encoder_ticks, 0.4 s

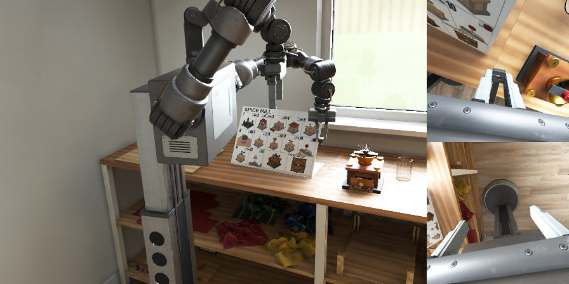R joints 141 7 -89 119 -66 47 -147, 316 -20 468, 0 0 -100, 0 -100 0, 110. L joints 113 64 -121 115 -77 5 48, 428 450 196, -1 0 -100, 100 0 -1, 21. Torso joints 830. Base. Camera 525 -1216 755, -32 89 -33, 95 31 -6
3654,2132,1036,3403,1297,2581,372,110,3334,2781,667,3355,1174,2103,2600,21,830,0,0,2048

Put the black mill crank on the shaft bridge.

3651,2133,1036,3407,1298,2578,375,110,3311,2670,666,3156,1197,2165,2869,0,832,0,0,2048
